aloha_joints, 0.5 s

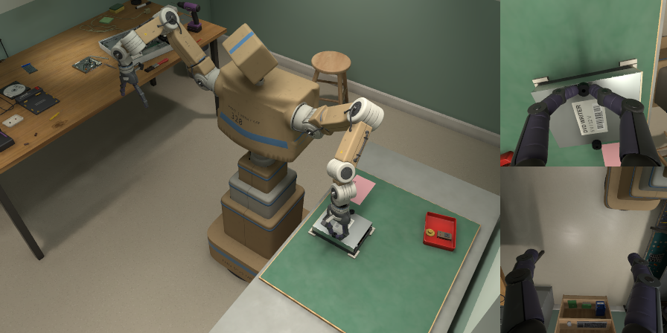R joints -3 146 9 97 -78 55 21, 309 -468 268, 0 0 -100, 0 100 0, 126, tips 0 -74 146, 0 74 147. L joints -11 136 -18 110 -40 30 -157, 292 533 77, 0 -1 -100, -17 -99 1, 13, tips 0 15 145, 0 -15 146. Torso joints 391. Base. Camera 1236 888 1386, -56 -44 -70, -60 80 -2
[-0.197, 2.367, -0.321, 1.926, -0.696, 0.516, -2.737, 0.11, 0.000, 0.015, 0.145, 0.000, -0.015, 0.146, -0.049, 2.556, 0.153, 1.688, -1.361, 0.962, 0.367, 1.00, 0.000, -0.074, 0.146, 0.000, 0.074, 0.147, 0.391, 0.000, 0.000, 0.000]

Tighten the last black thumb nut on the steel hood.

[-0.178, 2.317, -0.261, 1.921, -0.802, 0.499, -2.184, 0.16, 0.000, 0.019, 0.145, 0.000, -0.019, 0.146, -0.050, 2.556, 0.153, 1.687, -1.360, 0.962, 0.367, 1.00, 0.000, -0.074, 0.146, 0.000, 0.074, 0.147, 0.391, 0.000, 0.000, 0.000]
